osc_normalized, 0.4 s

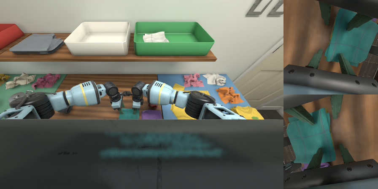R 399 52 802, -15 17 -97, 99 0 -15, 49. L 399 141 804, -14 -19 -97, -99 -1 15, 50. Base. Head 0 54. Camera 83 0 1432, 58 0 -81, 0 -100 0

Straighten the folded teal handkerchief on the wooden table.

[0.001, 0.001, -0.021, 0.000, 0.000, 0.000, 0.10, 0.000, -0.001, -0.018, 0.000, 0.000, 0.000, 0.10, 0.000, 0.000, 0.000, 0.000, 0.000]
